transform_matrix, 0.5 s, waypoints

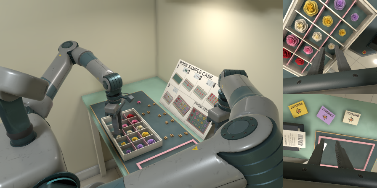R 627 -256 173, 1 0 -100, -99 13 0, 34. L 434 180 67, 0 0 -100, -80 -60 0, 30. Base. Camera 76 -582 727, 48 73 -49, 82 -57 -5
right matrix: -0.132 -0.991 0.005 0.627 -0.991 0.132 0.003 -0.256 -0.003 -0.005 -1.000 0.173; gripper: 0.034
left matrix: 0.605 -0.796 0.000 0.434 -0.796 -0.605 -0.001 0.180 0.000 0.001 -1.000 0.067; gripper: 0.030
base: 0.000 0.000 0.000

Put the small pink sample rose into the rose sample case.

left matrix: 0.598 -0.802 -0.001 0.592 -0.802 -0.598 0.000 0.308 0.000 0.001 -1.000 0.081; gripper: 0.034
